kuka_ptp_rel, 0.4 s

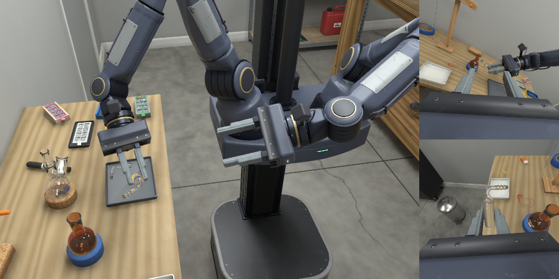R joints 44 5 -27 118 66 57 48, 340 -471 169, 79 20 -58, 23 -97 -2, 22. L joints -18 52 31 86 57 31 97, 411 -283 289, -12 -96 -24, -90 0 43, 56. Torso joints 534. Camera 956 -399 755, -77 12 -63, 16 99 -2

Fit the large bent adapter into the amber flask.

R: PTP_REL {A1 -1.22, A2 2.16, A3 2.92, A4 1.34, A5 13.09, A6 3.83, A7 -6.17}
R: GRIP(0.0)
L: PTP_REL {A1 -9.08, A2 11.75, A3 -1.54, A4 -12.35, A5 1.16, A6 -6.58, A7 1.16}
